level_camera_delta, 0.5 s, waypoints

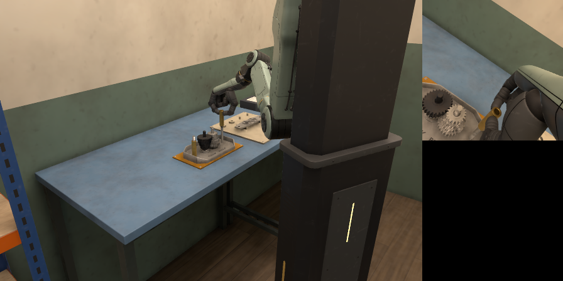R 32 468 1308, -11 99 -7, -80 -5 60, 4, tips 22 40 128, 24 71 130, 8 54 76, -13 52 68. Base. Camera 593, -1 40 91, 100 2 0

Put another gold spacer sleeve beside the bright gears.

R501550500500500500496t501510496i502488493m500499501r500500500 B500500500
